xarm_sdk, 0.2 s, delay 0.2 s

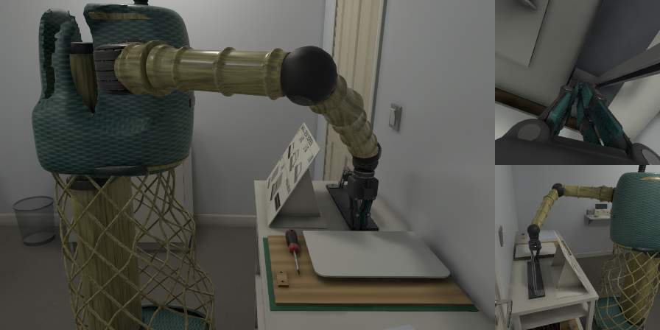R 748 -70 30, 0 0 -100, 97 25 0, 10. Base. Camera 515 -1235 568, -10 95 -30, 99 11 1
arm.set_servo_cartesian([747.9, -70.3, 29.6, -179.8, 0.0, 104.7])
arm.set_gripper_position(76)
base.move(0.0, 0.0, 0.0)

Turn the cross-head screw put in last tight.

arm.set_servo_cartesian([736.5, -68.2, 29.4, -179.9, 0.4, 63.3])
arm.set_gripper_position(0)
